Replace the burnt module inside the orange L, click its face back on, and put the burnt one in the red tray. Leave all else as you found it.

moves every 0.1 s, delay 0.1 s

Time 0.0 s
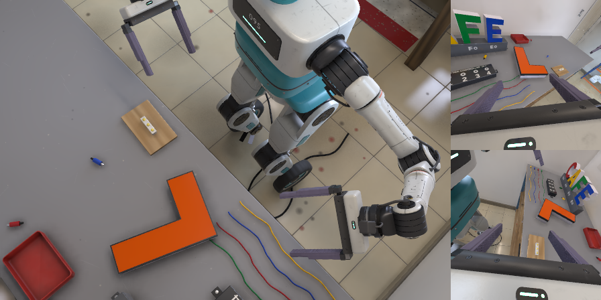C569 R467750410536567435424481438128e437756508 L538754302415552507482457589128e628766345

hold
B501500505
B503500516
B506500531
L501500499 B508500546
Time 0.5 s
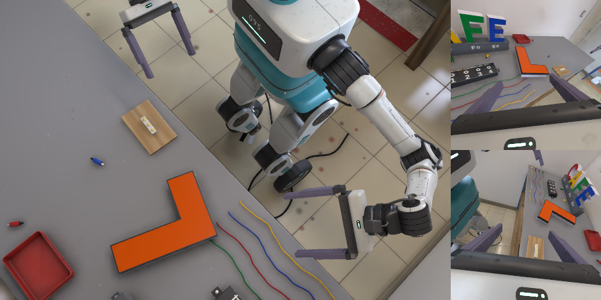C569 R468750407538567436426481436128e435756506 L542753301415552505479457588128e630766346

R500500499 B510501558
R501500499 L501500500 B512501565
L501501500 B513501568
B512501568
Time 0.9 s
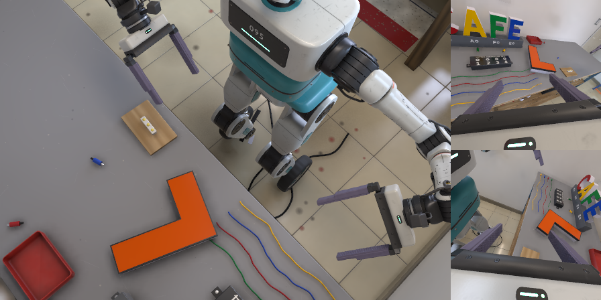C569 R473750389549567444439481423128e424756483 L566753299415552489463457583128e642766358

B511501563
B510500555
B508500543
B505500529
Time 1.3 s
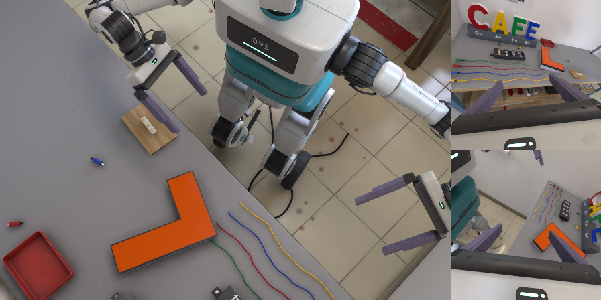C569 R482750372559567454454482413128e416756454 L589754301419552474449457574128e654766374

L499500500 B502500513
R499500501 L498500500
hold
hold
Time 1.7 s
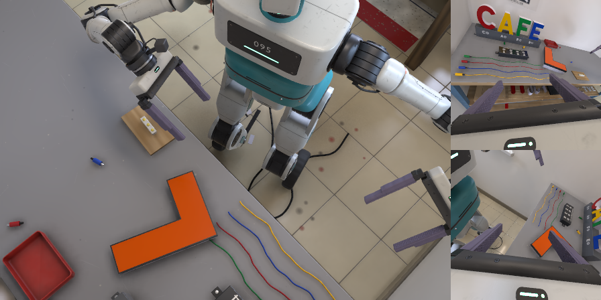C569 R483750369560567456457481412128e414756446 L593754302420552471446457573128e657766379

hold
R498506498500503499468 L495506497502500501474
R495513495501507498500 L488513493504499502500
R491521491502512497500 L478521488506499504500
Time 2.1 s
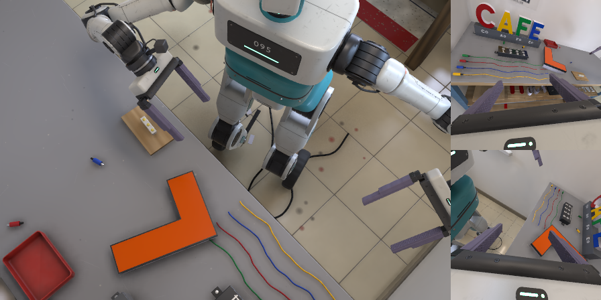C569 R482753368559566454452483414128e414757449 L591756300419552472446454571115e657766378

R489528489502515497500 L470528484508499506500
R487530489502516497500 L463529484509500505500
R487530489502516496500 L458526487508501504500
R487530488502516496500 L453520489507502503500
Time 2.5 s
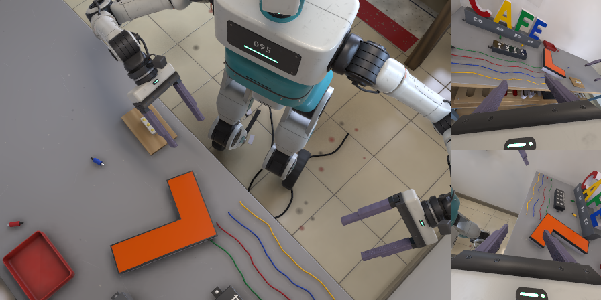C569 R478764364551565444435488425096e415761456 L577767294416549478450443565102e656765375

R487530489502517496500 L449513492507503503500
R487530489502517496500 L447507494505504501500
R488528490501516497500 L449503497504504500500e497457466
R490521492501512498500 L462501499502503500500e498455474
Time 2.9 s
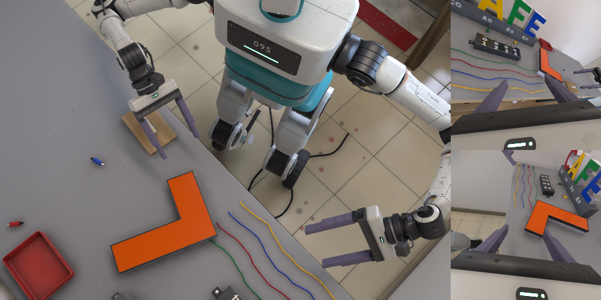C569 R472777359540564435418494444096e417765465 L555772291414549488455436562102e655755362

R494514495501508498500 L475500500501502500500e496472483
R496510496501506499500 L481499500e493492487
R496510496501506499500 L482499499500501500500e490508488
R495510496501506499500 L481500500500502499500e486521488
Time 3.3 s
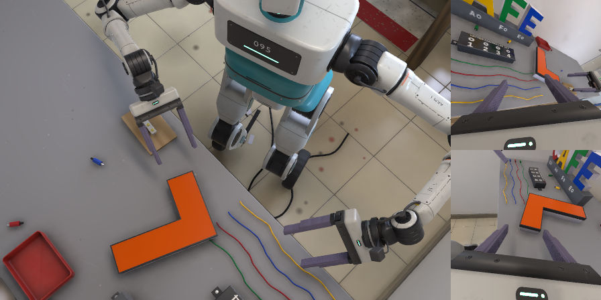C569 R469783357533564431411497454096e419768467 L544773291414550492456435562102e653743353

R495511496500506499500 L472500502500503499500e477531483
R495514496500506498500 L458501505500505498500e465536476
R496511497501505499500 L449501507499506496500
L447501508498506495500
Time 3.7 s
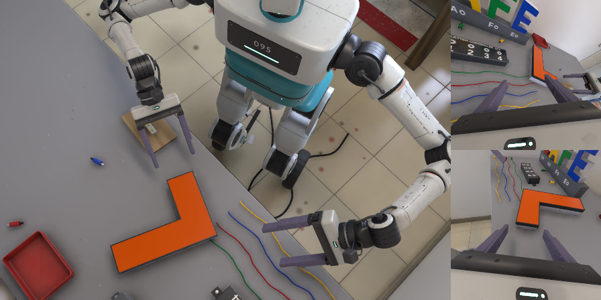C569 R467789355529564429407500463096e420771468 L528773293415552498459436565102e642755345

L449502510497506495500
R500500501 L450503512495506494500
L450504513493506493500
L451505513492506492500
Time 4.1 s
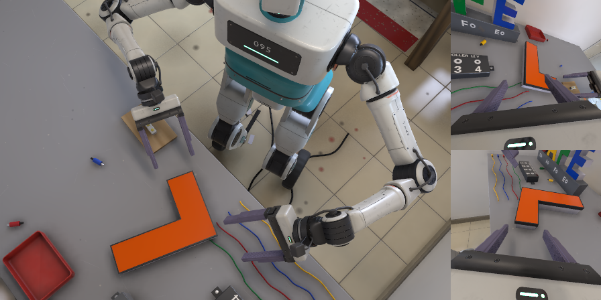C569 R467789355527565429407500464096e421771468 L503775299421561502460445574102e617762331

L454507513490506491500
L456508512487506491500
L461509509486506491500
L468510506485505491500
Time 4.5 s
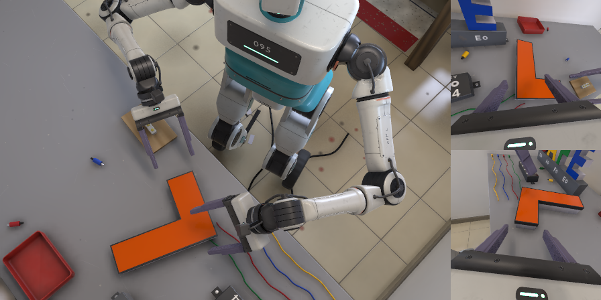C569 R467789355527565429407499464096e421771468 L483778304431572498461465586102e596759325

L474510502484503491500
L478510499484503491500
L482508498485502493500
L487507497488502494500
